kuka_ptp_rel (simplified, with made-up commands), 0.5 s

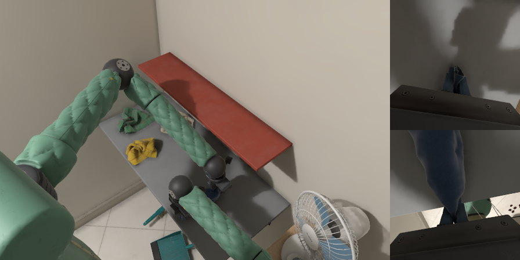R joints 60 12 -91 111 -120 94 95, 505 185 37, 0 0 -100, 7 -100 0, 8. L joints 93 43 -124 113 62 -58 -96, 712 196 39, 24 1 -97, 6 -100 0, 8. Torso joints 752. Base. Camera 208 -330 1164, 39 57 -72, 82 -57 0

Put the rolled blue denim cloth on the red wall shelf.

R: PTP_REL {A1 1.02, A2 1.11, A3 -0.77, A4 1.00, A5 0.92, A6 -0.73, A7 -5.81}
R: GRIP(7.8)
L: PTP_REL {A1 -0.36, A2 1.22, A3 0.64, A4 0.55, A5 -0.63, A6 -1.57, A7 5.51}
L: GRIP(5.0)
